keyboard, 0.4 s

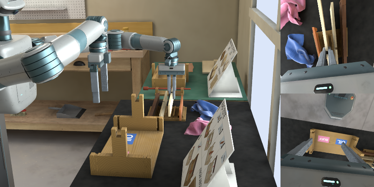R -167 463 1427, 0 100 0, 14 0 99, 128. L 138 636 1881, 0 100 -1, -99 0 14, 9. Base. Camera 1559, -1 31 95, 100 3 0

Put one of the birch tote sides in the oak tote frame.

L> a24 r30 s92 x9
